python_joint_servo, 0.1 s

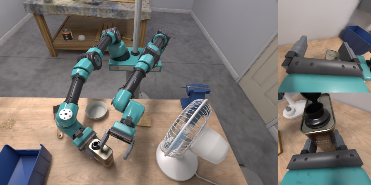R joints 7 72 25 54 57 92, 939 -210 68, 56 77 -31, 81 -59 0, 50. L joints -23 79 28 -5 -3 167, 984 -124 185, 89 -44 -10, -45 -89 0, 94. Camera 1196 -82 767, -66 9 -75, 4 100 8
right.servo_j([0.117, 1.257, 0.430, 0.941, 0.992, 1.598])
right.gripper.move(0.050)
left.servo_j([-0.401, 1.381, 0.489, -0.095, -0.053, 2.909])
left.gripper.move(0.094)

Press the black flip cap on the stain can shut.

right.servo_j([0.118, 1.258, 0.428, 0.945, 0.993, 1.598])
right.gripper.move(0.040)
left.servo_j([-0.419, 1.364, 0.530, -0.121, -0.049, 2.932])
